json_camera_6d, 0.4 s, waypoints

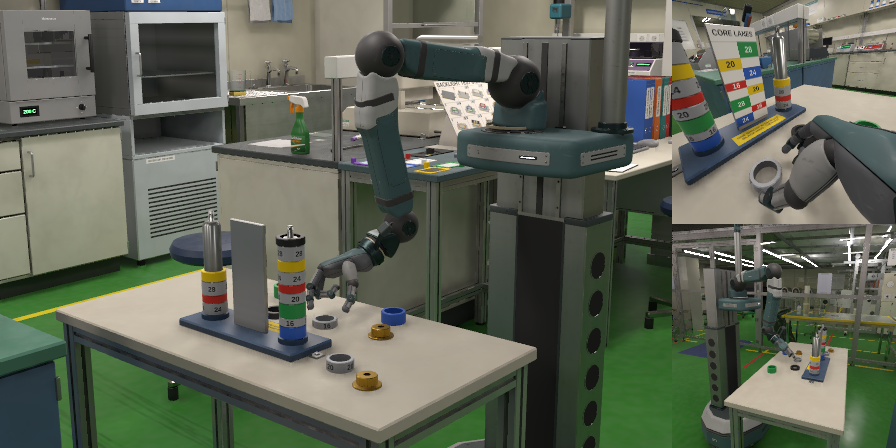R -15 163 1830, -19 84 -51, -96 -5 29, 38, tips 15 10 124, 15 83 125, 6 43 74. Base. Camera 593, -1 -98 -22
{"arm": {"position": [-0.015, 0.163, 1.830], "rotation": [-0.217, -0.539, -0.814, -0.957, -0.046, 0.286], "gripper": 0.038, "thumb": [0.015, 0.010, 0.124], "index": [0.015, 0.083, 0.125], "middle": [0.006, 0.043, 0.074]}, "base": [0.000, 0.000, 0.000]}

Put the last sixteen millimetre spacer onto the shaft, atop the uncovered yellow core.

{"arm": {"position": [-0.021, 0.187, 1.815], "rotation": [-0.194, -0.537, -0.821, -0.966, -0.041, 0.255], "gripper": 0.031, "thumb": [0.015, 0.014, 0.124], "index": [0.015, 0.076, 0.125], "middle": [0.006, 0.044, 0.073]}, "base": [0.000, 0.000, 0.000]}
